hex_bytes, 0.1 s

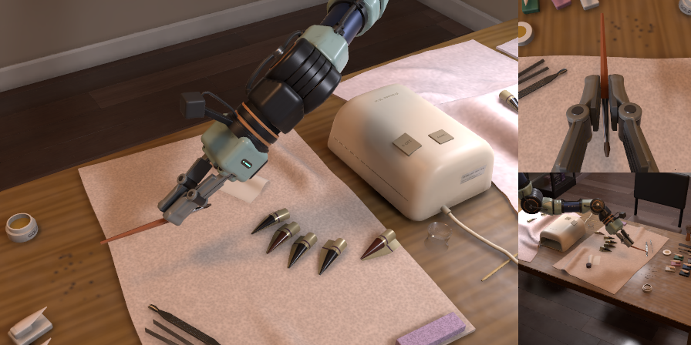R -108 551 593, -70 63 -35, -45 0 89, 7. Base. Camera 650, 0 64 77, 100 0 0

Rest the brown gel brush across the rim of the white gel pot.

8048067FC800800800EFE9377A2777
